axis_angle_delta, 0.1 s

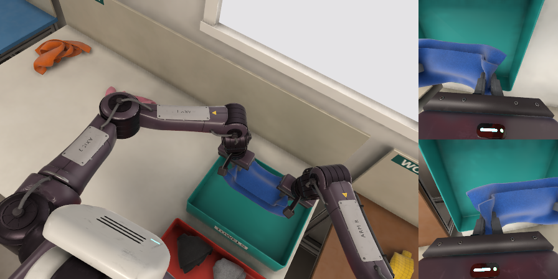R 596 -189 983, 20 15 -97, -3 99 15, 13. L 596 -1 983, 20 -15 -97, 4 99 -15, 11. Base. Camera 79 -90 1872, 51 21 -83, 53 -84 12

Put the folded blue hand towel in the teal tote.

right position: 2.0 -0.7 -1.6; rotation: -0.89 -0.29 -0.34 0.7; gripper: 0.7
left position: 2.0 -0.7 -1.6; rotation: 0.75 -0.52 0.41 1.2; gripper: 0.6
base: 0.0 0.0 0.0
